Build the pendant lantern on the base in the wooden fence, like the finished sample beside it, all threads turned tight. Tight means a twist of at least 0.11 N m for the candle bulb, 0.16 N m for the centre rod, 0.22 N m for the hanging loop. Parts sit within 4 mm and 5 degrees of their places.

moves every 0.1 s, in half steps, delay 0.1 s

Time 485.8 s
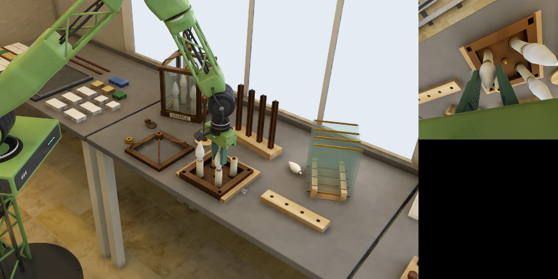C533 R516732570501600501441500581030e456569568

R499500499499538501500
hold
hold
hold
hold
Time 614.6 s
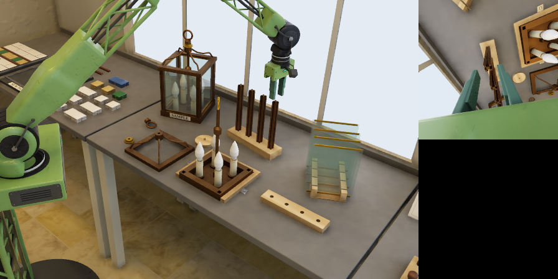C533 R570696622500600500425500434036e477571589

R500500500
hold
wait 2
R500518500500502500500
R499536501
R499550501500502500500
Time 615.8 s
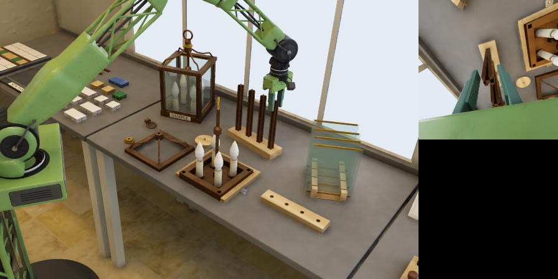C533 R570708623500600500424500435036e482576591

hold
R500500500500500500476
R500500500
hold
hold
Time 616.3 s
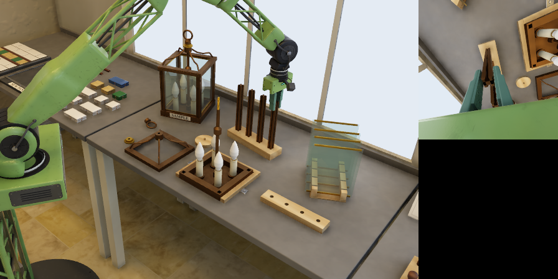C533 R570709622500600500424500435018e482577591

hold
hold
R500500500500500500493
R500500500500500500504
hold
hold
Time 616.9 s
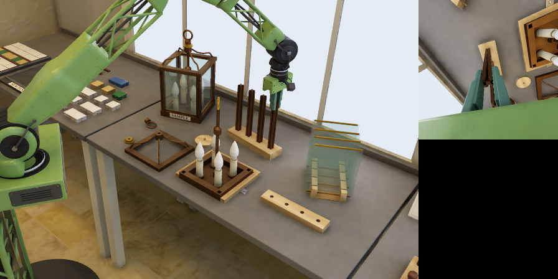C533 R570709622500600500424500435018e482577591

hold
hold
R500478500
R499458499
R495444489500494500500
R489446474500484500500
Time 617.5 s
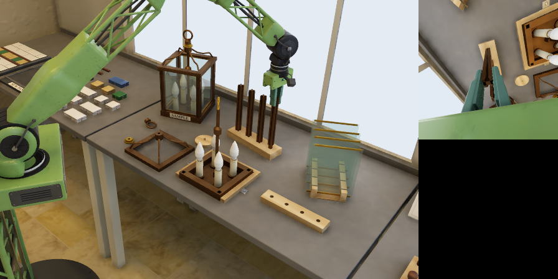C533 R569703622500600500424500435018e480574591

R474454444500468500500
R461466419500452500500
R452480401500442500500
R451490397500438500500
R450496396499436501500
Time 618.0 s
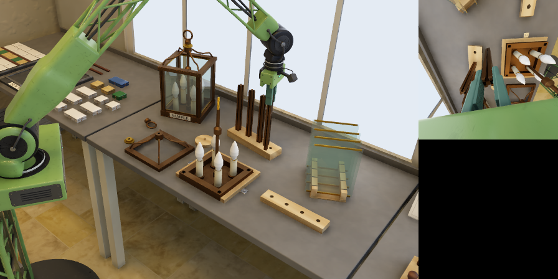C533 R560694603500600500455501411018e472562580

R447498396499436501500
R447498399499436501500
R442498403499436501500
R435498410499436501500
R427498415500434500500
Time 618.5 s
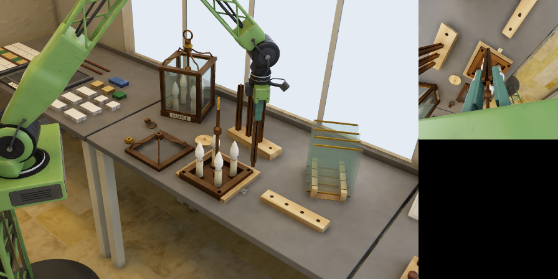C533 R545694576500600500513500401018e463552565

R417498422500434500500
R407500432499434501500
R406510443499440501500
R416522453499448501500
R447532471499464501500
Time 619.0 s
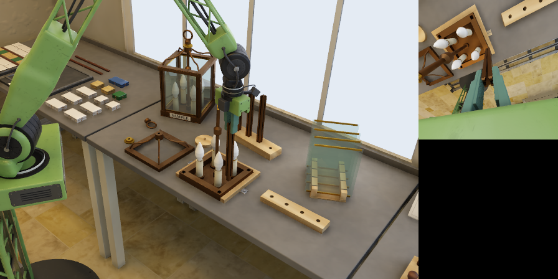C533 R522695558500600500566500425018e450542554

R473534487499482501500
R490524496
R499508499500498500500
hold
hold
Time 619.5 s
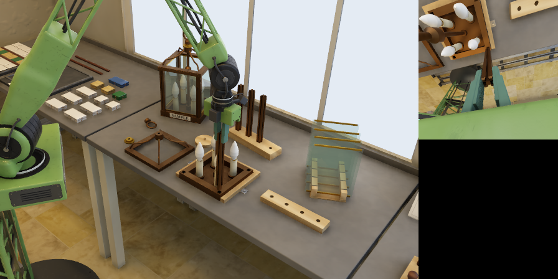C533 R516701555500600500575500434018e451542552

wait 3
R500502500
R500506500
R500508500
R500508500
R500510500
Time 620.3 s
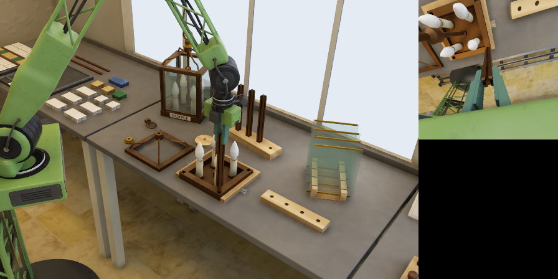C533 R516702555500600500575500434018e452543552

R500510500
R500510500
R500510500
R500508500
hold
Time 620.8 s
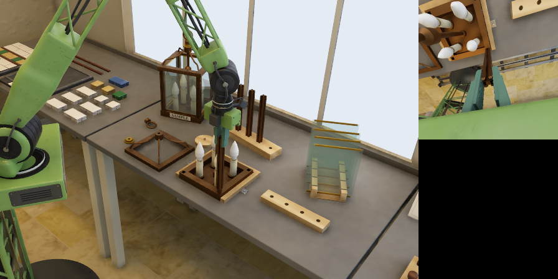C533 R517705555500600500575500434018e454544552

hold
R499506499
R499514499
R500516500
R500512500
hold
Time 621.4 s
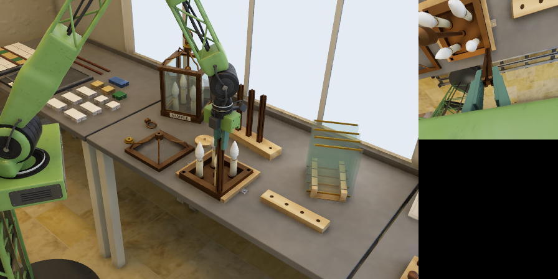C533 R516708555500600500575500434018e456546552

R500502500500500500512
hold
hold
hold
hold
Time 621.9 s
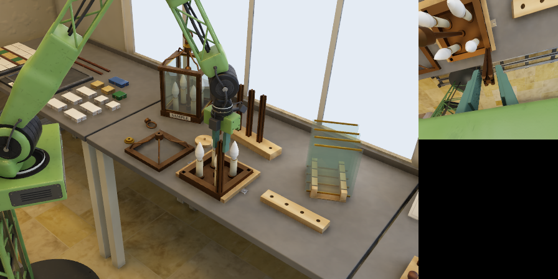C533 R516709555500600500575500434030e457546552

hold
hold
hold
hold
hold
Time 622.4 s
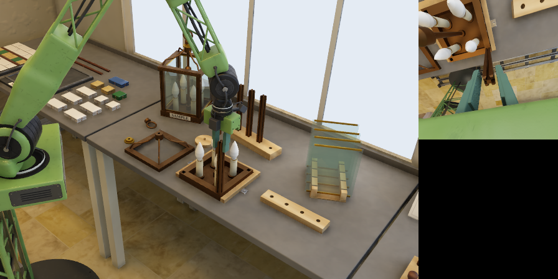C533 R516709555500600500575500434030e457546552

R500480500
R501458501500500500506
R504438507
R514434517
R537444542500502500500
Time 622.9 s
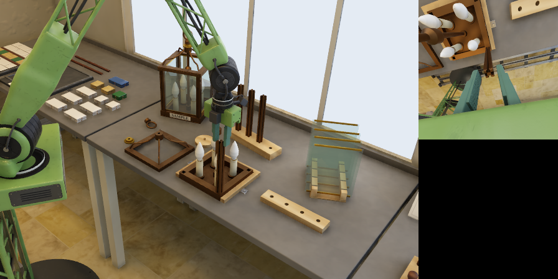C533 R517701556500600500575500434036e451543552

R561460569500504500500
R575480592500506500500
R574490603500506500500
R564494613501504499500
R554498620501504499500
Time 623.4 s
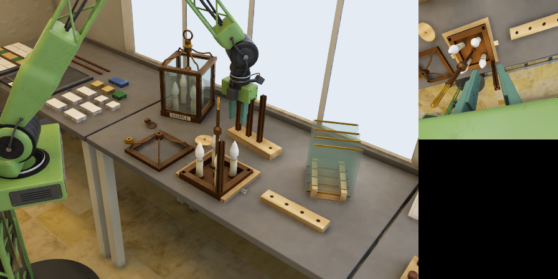C533 R532691574500600499572500431036e453545562

R540496622500506500500
R534496625500506500500
R529496628501504499500
R523496628501504499500
R522498629501506499500
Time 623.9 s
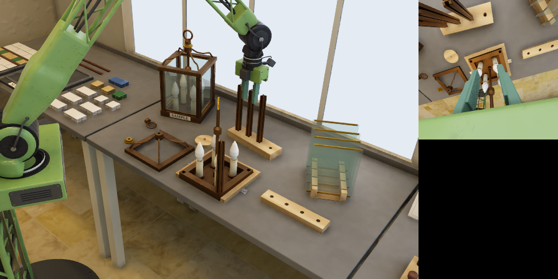C533 R544690608500600499569500428036e459552580

R520502628501506499500
R519510618503504500500
R516520604501504501500
R511530572
R506530541501502499500
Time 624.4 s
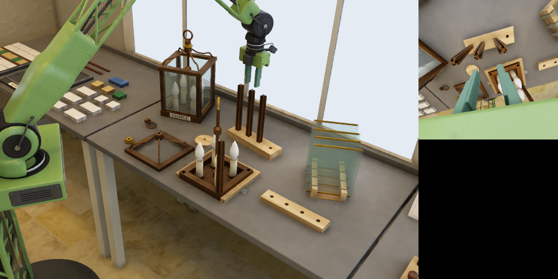C533 R549692640500600500566500425036e464562599

R503518514
hold
hold
hold
hold
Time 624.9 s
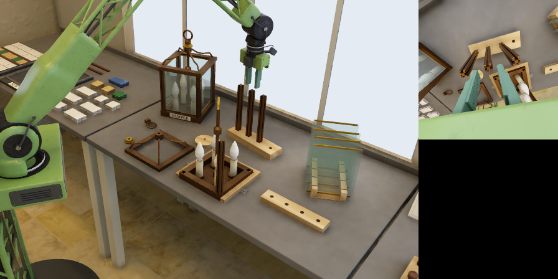C533 R550696645500600500565500424036e466565602

hold
hold
R499518499
R499538499
R501548499
R501546499
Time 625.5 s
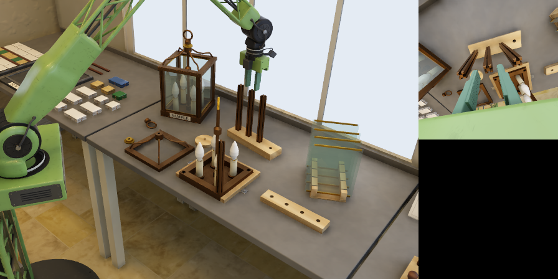C533 R550700645500600500565500424036e467567603

R499538499
R500528500
R500514500
R500504500
hold
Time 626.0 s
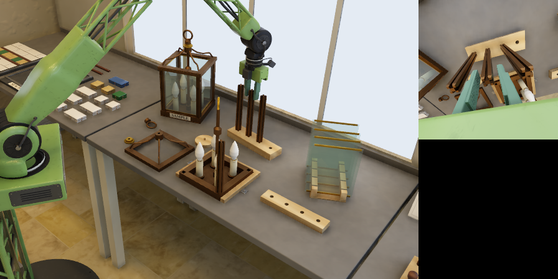C533 R550709645500600500565500424036e471571604

R500498500500500500477
R500500500
hold
hold
hold
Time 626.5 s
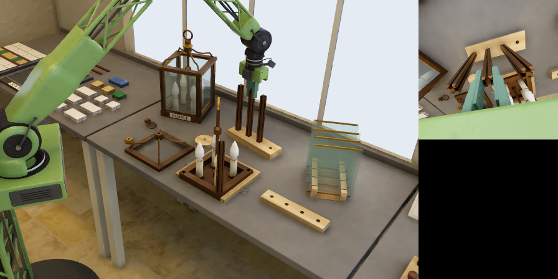C533 R550709645500600500565500424018e471571604

hold
R500500500500500500494
hold
hold
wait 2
R500482500
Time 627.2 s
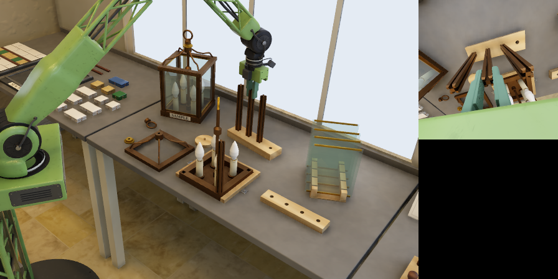C533 R550709645500600500565500424018e471571604

R499462499500502500500
R492448494500504500500
R480446488500510500500
R455454474500524500500
R429464455500538500500
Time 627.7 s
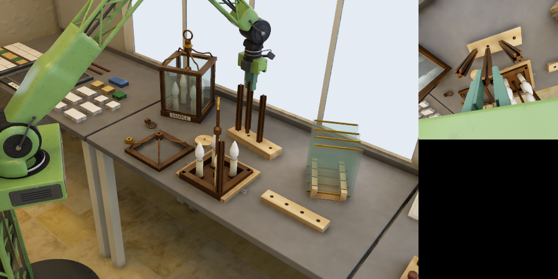C533 R547698643500600500561500420018e466565602

R408478442500548500500
R397488436499552501500
R392494431500554503500
R392496431500556503500
R397498427499558501500
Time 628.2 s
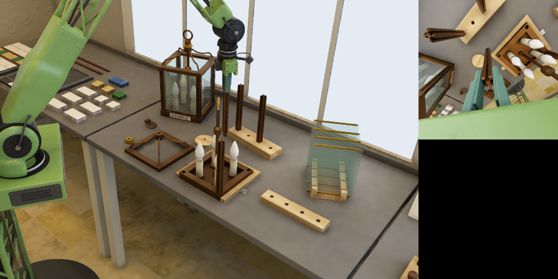C533 R521694627500600500519500402018e450549592

R398498423499558501500
R404498415501558501500
R413498409501558501500
R426498400499558501500
R440502394499556501500
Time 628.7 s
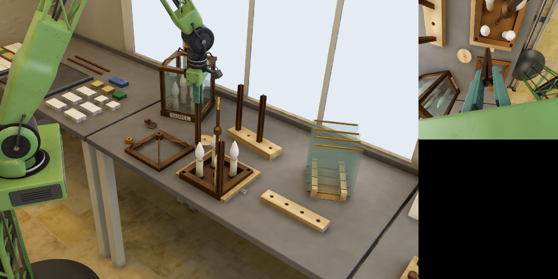C533 R495694605500600501465501406018e435537580

R452512399499548501500
R463524416499540501500
R478532449499526501500
R492532474500512500500
R497522491
